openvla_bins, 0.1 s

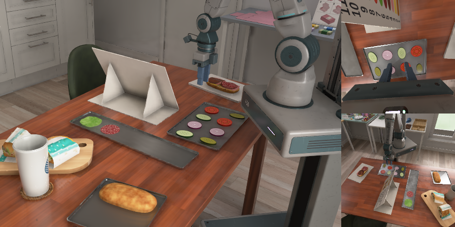R 125 -129 1474, -5 89 45, 55 -35 76, 34. Base. Camera 717, 5 -89 -45

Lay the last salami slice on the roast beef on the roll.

116 131 114 128 128 128 78 128 128 128
